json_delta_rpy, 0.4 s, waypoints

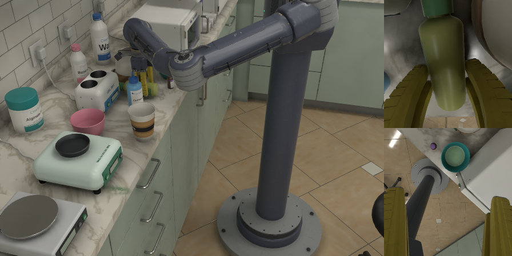R 429 -124 348, 0 0 -100, 21 -98 0, 110. L 580 -14 23, -3 1 -100, -37 -93 0, 49. Camera 637 1424 852, -13 -80 -58, -98 17 -1

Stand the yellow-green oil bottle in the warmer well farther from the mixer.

{"right": {"position": {"x": 0.1, "y": 0.0, "z": 0.0}}, "left": {"position": {"x": -11.5, "y": 6.9, "z": 5.1}, "rotation": {"roll": 0.0, "pitch": 0.0, "yaw": -2.0}, "grip": 0.32}}
